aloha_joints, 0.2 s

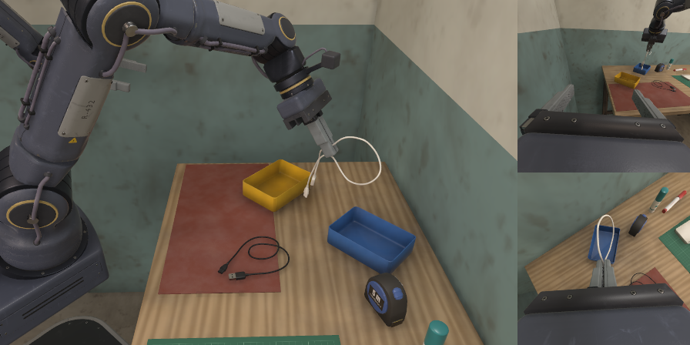R joints 30 18 21 90 115 -67 91, 470 -498 193, 10 -56 -82, -98 -18 0, 2. L joints -6 16 -10 131 104 51 22, 446 53 207, 54 -82 -19, -84 -54 -5, 110. Torso joints 466. Camera -142 -826 577, 65 53 -54, 63 -77 1
[-0.097, 0.283, -0.166, 2.284, 1.810, 0.894, 0.390, 1.00, 0.529, 0.316, 0.361, 1.577, 2.008, -1.176, 1.591, 0.01, 0.466]

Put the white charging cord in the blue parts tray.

[-0.099, 0.280, -0.165, 2.283, 1.808, 0.891, 0.394, 1.00, 0.605, 0.364, 0.362, 1.454, 2.010, -1.159, 1.499, 0.00, 0.465]
